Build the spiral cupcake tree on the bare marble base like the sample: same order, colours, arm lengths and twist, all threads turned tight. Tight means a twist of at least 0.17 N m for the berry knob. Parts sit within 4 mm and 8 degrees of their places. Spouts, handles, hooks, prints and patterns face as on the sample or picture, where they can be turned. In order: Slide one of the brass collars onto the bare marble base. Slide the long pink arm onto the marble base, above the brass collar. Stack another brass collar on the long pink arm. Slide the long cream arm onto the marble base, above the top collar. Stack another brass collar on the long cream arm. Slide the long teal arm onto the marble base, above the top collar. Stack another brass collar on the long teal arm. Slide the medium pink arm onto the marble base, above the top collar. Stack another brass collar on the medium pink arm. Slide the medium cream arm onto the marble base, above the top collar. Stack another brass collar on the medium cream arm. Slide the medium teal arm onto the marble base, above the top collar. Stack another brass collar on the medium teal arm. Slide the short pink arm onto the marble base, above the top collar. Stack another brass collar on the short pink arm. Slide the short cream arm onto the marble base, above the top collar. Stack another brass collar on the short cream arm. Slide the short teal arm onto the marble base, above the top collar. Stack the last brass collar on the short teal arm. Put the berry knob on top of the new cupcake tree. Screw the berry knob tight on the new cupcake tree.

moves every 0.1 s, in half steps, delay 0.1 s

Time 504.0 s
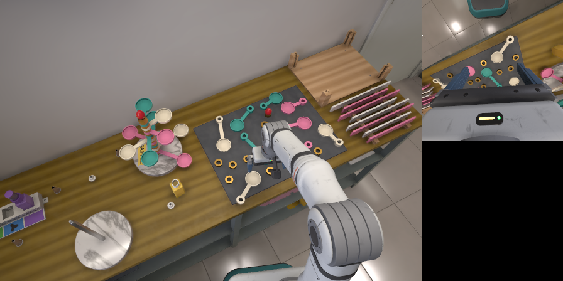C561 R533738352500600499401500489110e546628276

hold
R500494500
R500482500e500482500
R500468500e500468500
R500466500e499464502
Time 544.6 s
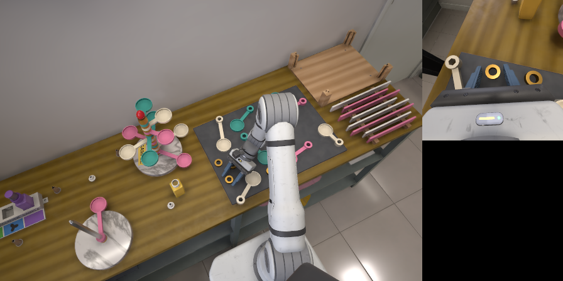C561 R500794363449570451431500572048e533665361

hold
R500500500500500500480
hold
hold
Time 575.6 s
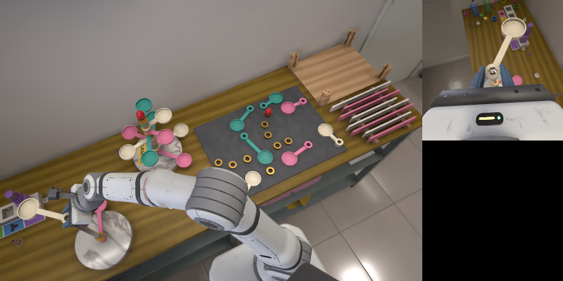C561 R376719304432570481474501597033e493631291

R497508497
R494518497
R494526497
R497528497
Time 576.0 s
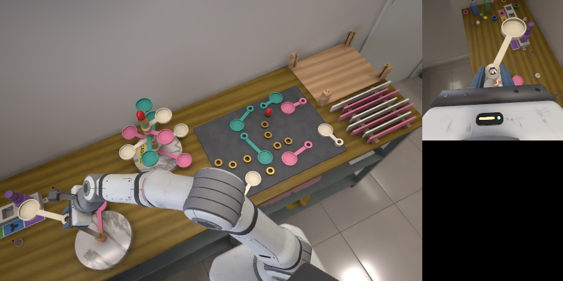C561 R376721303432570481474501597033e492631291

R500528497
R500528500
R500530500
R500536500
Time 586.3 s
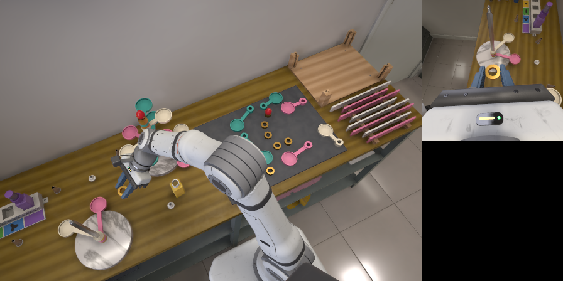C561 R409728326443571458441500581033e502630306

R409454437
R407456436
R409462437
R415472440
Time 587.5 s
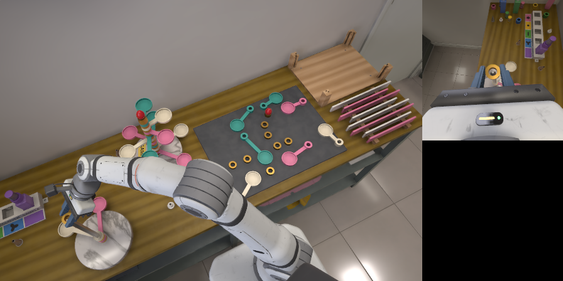C561 R376719303443571458440500580033e487636297

hold
R497510497
R494520495
R494528495
R497528497
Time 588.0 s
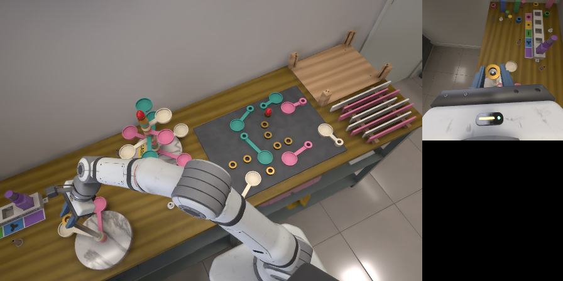C561 R376721302443571458440500580033e486636298

R500530500
R501530501
R500536500
R500544500
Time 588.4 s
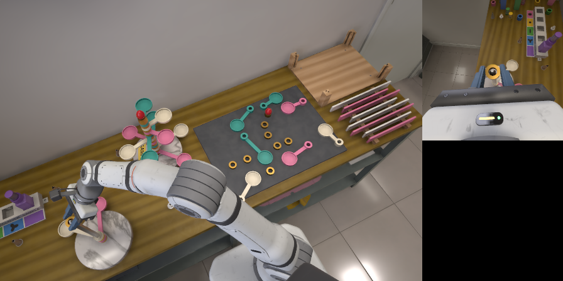C561 R375727302443571458440500580033e483638298

R500566500
R500582500
R500596500
R500598500
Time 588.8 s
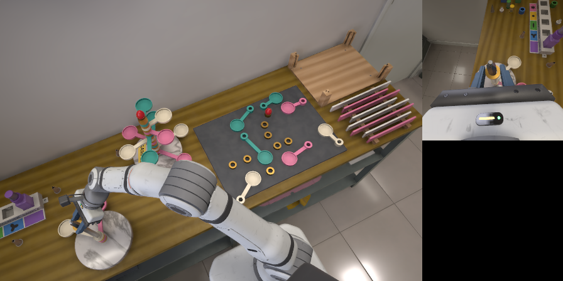C561 R375739302443571458441500580033e478642300

R500598500
R499598501
R499598501
R499594501
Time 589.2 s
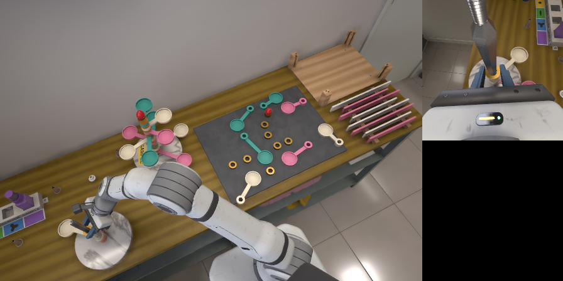C561 R375759302443571458440500580033e470651304

R500578500
R500560500
R500538500
R500522500
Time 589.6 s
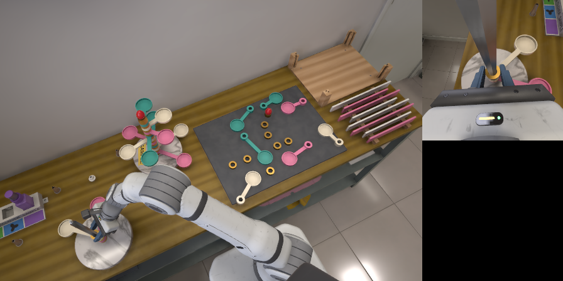C561 R375776302443570458441500580033e463661306

hold
hold
hold
R500500500500500500500
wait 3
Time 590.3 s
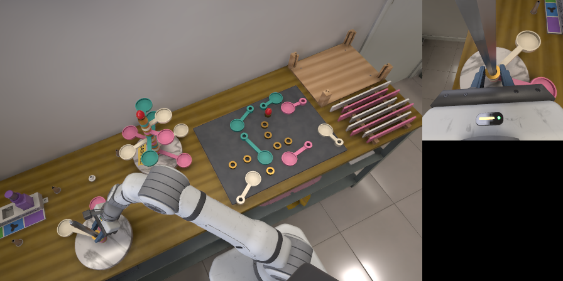C561 R375778302443570457441500580033e462663307

R500500500500500500512
hold
hold
hold
hold
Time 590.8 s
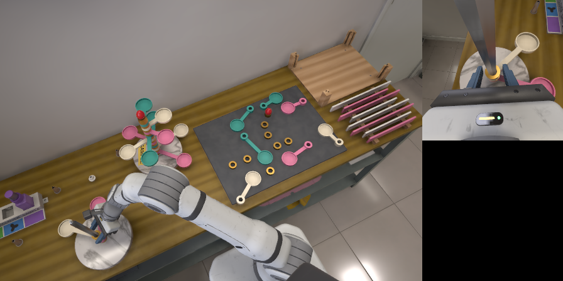C561 R375778302443570457441500580045e462663307

hold
R515490511
R531480522
R546468536501498499500
R556462539501496499503
R572460543501492499500
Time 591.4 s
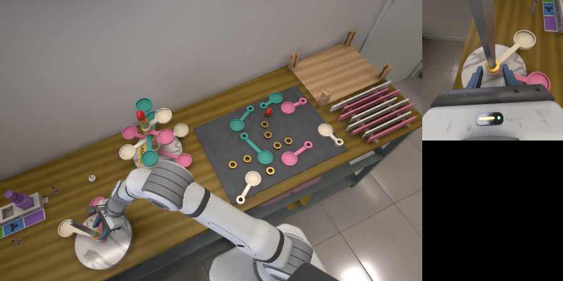C561 R381774306443570457440500580045e465659309

R590464543501486499500
R603470544503480497500
R607476542504476496500
R611480541503472494500
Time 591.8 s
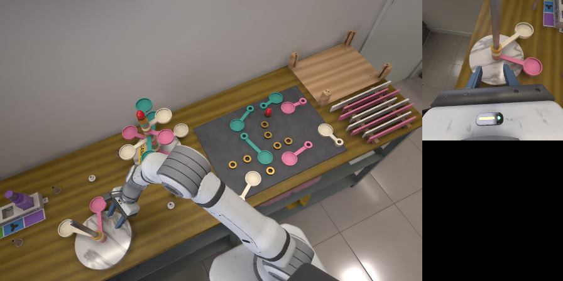C561 R397767315447571454434500575048e476650314

R615482539503470494500
R615486539504470496500
R615488539505470497500
R613488542504470496500
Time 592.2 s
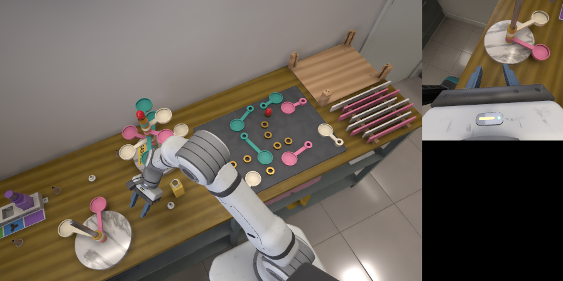C561 R419763323459574447421500561048e486645320

R613486545504468496500
R610486551503468497500
R608488554501466499500
R601492564501466499500
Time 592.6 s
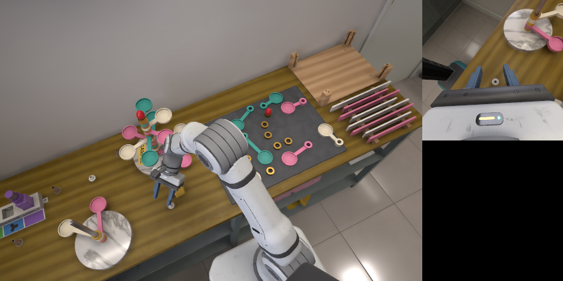C561 R442761331472576442410500543048e496642325

R597496571499468499500
R591500579497470500500
R587506583497470500500
R581510589497470500500
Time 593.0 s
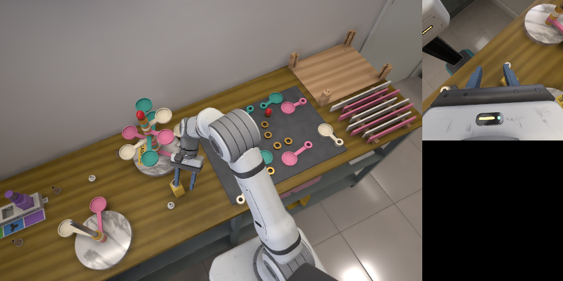C561 R461759345484575436403500523048e503644333

R580514591496472499500
R579518592496472499500
R579520592499472499500
R577522591499472499500
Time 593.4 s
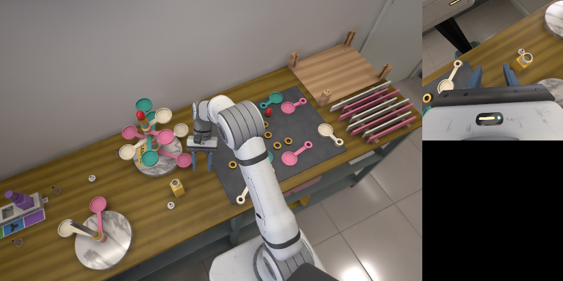C561 R477762363497574432400500504048e507651344

R577524591499474499500
R576528592497474500500
R576528592497474500500
R574530591499474499500
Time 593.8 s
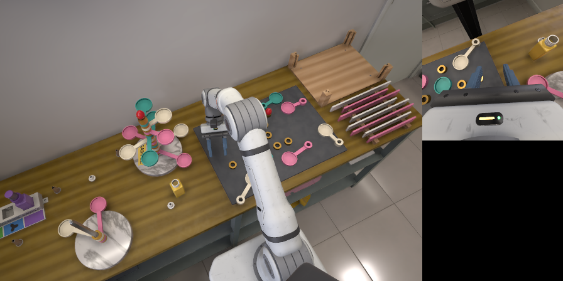C561 R492766381509572432401499487048e511662355

R574530591499474499500
R574534591499474499500
R574536591499476499500
R570542584499478499500
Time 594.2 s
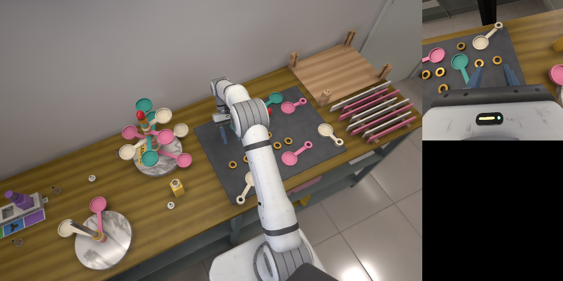C561 R505771396519571433404499472048e515676365

R561546576499480499500
R542548551500486500500
R521546527
R506534508
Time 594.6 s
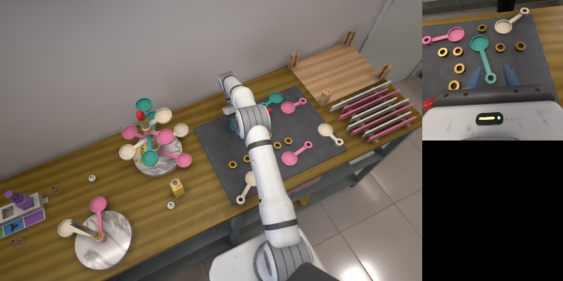C561 R518779412529570435409499459048e519694372

R500524503501498499500
hold
hold
hold
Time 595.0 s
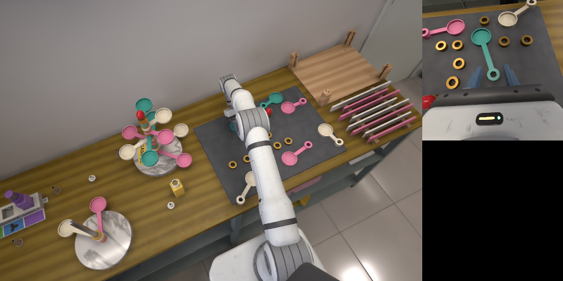C561 R520785414530570436410500457048e519698373

R500516500
R500530500
R500540500
R500536500
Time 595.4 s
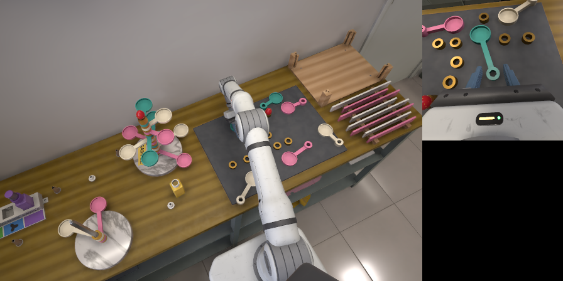C561 R520789414531570436410500457048e519700373

R501530499
R500518500
R500508500
hold
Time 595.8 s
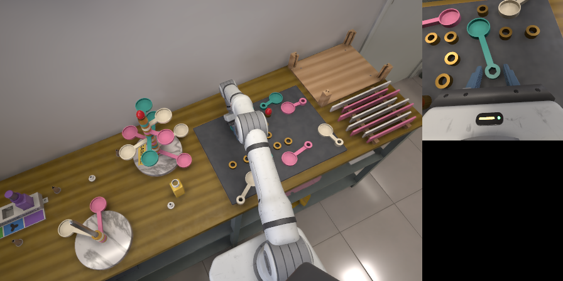C561 R520794414531570436410500457048e519705374

R500500500
R500498500500500500481
hold
hold
R500500500
